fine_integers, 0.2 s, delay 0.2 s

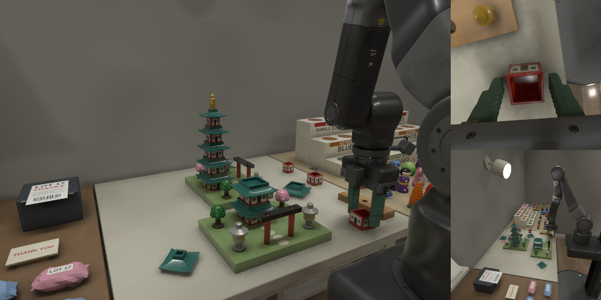R 307 -126 28, -1 0 -100, -99 15 1, 52. Base. Camera -72 392 333, 86 -43 -26, -45 -89 -2
30716,-12639,2798,20390,-23818,-42,5209,0,0,0

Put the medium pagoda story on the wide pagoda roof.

30701,-12670,2706,20405,-23812,-27,4509,-13,23,0
